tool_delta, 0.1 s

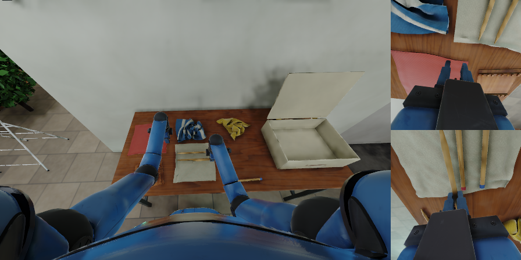R 110 812 364, 1 100 0, -8 0 100, 11. L -193 772 490, 0 100 1, 4 1 -100, 27. Base. Camera 874, 0 80 60, 100 0 0

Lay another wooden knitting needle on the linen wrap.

R539521499499501502497 L500500500
